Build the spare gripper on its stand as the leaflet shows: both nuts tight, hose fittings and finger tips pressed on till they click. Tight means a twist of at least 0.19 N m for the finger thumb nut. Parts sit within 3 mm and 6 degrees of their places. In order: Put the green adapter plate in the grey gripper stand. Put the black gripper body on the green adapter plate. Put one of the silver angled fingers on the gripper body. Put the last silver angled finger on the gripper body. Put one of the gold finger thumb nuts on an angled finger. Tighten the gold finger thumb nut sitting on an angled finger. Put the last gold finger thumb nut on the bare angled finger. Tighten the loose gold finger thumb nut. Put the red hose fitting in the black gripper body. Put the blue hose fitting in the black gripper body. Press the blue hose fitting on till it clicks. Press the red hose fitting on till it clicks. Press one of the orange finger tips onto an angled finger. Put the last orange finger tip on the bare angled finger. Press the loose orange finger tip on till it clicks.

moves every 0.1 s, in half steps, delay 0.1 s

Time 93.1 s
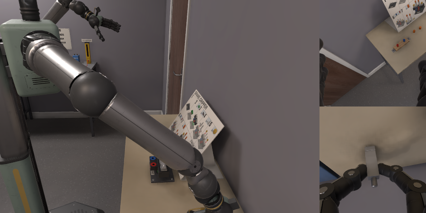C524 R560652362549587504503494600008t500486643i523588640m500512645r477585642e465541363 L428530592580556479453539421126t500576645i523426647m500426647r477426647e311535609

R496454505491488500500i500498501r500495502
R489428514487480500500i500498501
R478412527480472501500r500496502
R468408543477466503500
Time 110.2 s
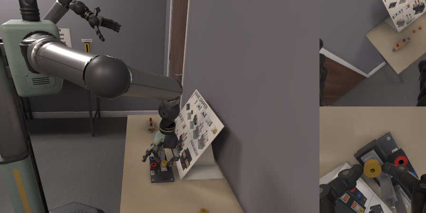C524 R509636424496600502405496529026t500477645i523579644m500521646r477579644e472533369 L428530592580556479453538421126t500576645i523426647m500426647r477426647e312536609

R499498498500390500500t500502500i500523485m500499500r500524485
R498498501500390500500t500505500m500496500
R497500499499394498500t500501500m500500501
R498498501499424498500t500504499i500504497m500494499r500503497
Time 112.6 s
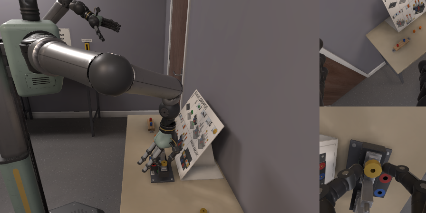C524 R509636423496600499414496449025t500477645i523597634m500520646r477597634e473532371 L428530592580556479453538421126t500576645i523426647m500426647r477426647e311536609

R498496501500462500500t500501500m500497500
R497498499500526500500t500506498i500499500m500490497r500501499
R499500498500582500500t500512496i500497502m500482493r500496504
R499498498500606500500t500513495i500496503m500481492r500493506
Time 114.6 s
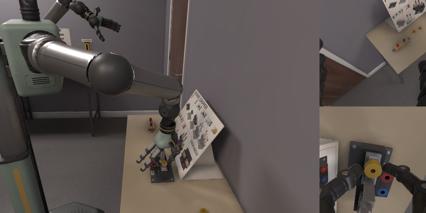C524 R509636423495600499408496462028t500476645i523598633m500522646r477601631e473532371 L428530592580556479453538421126t500576645i523426647m500426647r477426647e311535609

Rr500501499
Ri500504496
Rr500502498
R499500498
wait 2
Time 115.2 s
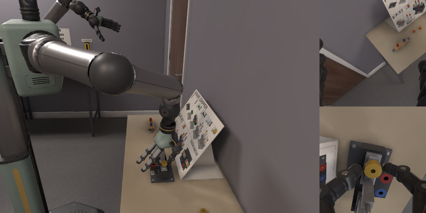C524 R510637423495600499408495460029t500476645i523598634m500522646r477601631e473532372 L428530592580556479453538421126t500576645i523426647m500426647r477426647e311535609

Ri500504496
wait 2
R497498499500486500500t500503500i500505495m500498500r500502498
R497498499500470500500t500504500m500496500
R497498499501464497500
R497498499501462497500t500500501m500499500r500502498
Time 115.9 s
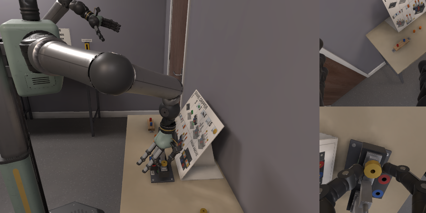C524 R509636423495600498413495451025t500478644i523598634m500521646r477601631e474532372 L428530592580556479453538421126t500576645i523426647m500426647r477426647e311535609

R496498500500462500500t500504499i500504497m500494498r500501499
R497498499500464500500t500509497i500501499m500487495r500498501
R497498499500468500500t500513495i500497503m500482493r500495504
R497498499500480500500i500494505r500494505
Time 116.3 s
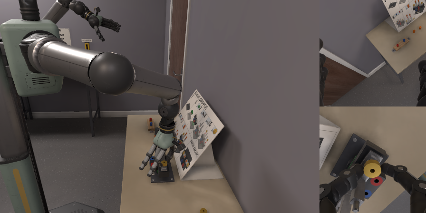C524 R509636423497600498430496428021t500479645i523599632m500518645r477599633e473532372 L428530592580556479453538421126t500576645i523426647m500426647r477426647e311535609

R497498499500528500500t500512496i500494505r500495503e502494504
R497498499500582500500i500493505r500497502
R499498498500606500500r500497502
R499498498500610500500r500494503
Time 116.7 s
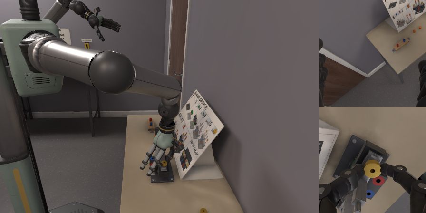C524 R509636423496600498417496444019t500480644i523592638m500517645r477590639e473531371 L428530592580556479453538421126t500576645i523426647m500426647r477426647e311535609

R499498498502610499500i500497502r500495503
R497498499503610501500t500509497m500487496r500499501
R497498499501612502500t500503499i500499500m500495499r500503499e494498492
R499496498501604502500t500499500i500502499m500501500r500503498
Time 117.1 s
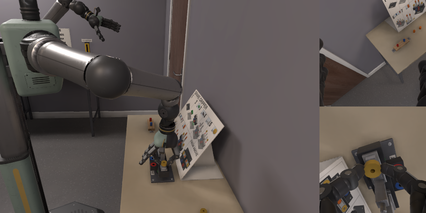C524 R509637423496600502403496524019t500480644i523588641m500517645r477587641e471534369 L428530592580556479453538421126t500576645i523426647m500426647r477426647e311535609

R500496500500576500500
R497500499500538500500t500499500r500503498
R497500499500474500500t500499500m500500499
R497498499500418500500t500498500m500501500
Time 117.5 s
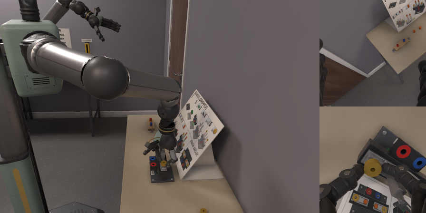C524 R509636423497600503431496572023t500479644i523590639m500519646r477587642e470534368 L428530592580556479453538421126t500576645i523426647m500426647r477426647e312536609

R497498499499392498500t500498500m500501500r500501499
R499500498499388498500e509490513
R497500499499388498500
R500498500499390498500t500501500i500513490m500500501r500513490
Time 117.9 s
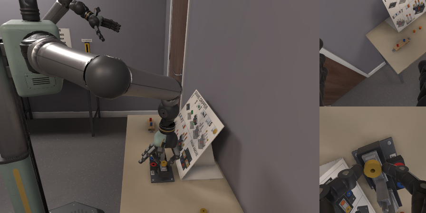C524 R509637423496600501400496509025t500477645i523590639m500520646r477590640e472533370 L428530592580556479453538421126t500576645i523426647m500426647r477426647e311536609

R497498499497390499500
R497498499498396501500t500503499i500509492m500496499r500509493
R499498498500424500500t500500501i500505495m500499500r500504496e505494509
R499498498500464500500t500501500
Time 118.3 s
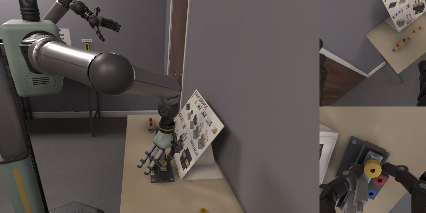C524 R509636423496600497425495433024t500478644i523599632m500520646r477601631e474532372 L428530592580556479453538421126t500576645i523426647m500426647r477426647e311536609

R498498501502526499500t500504499i500503497m500493498r500500499
R497500499502582499500t500509497i500500499m500485495r500498502
R497500499500608500500t500512496i500497503m500481493r500496503
R500498500501610502500i500495503r500495504e498500496
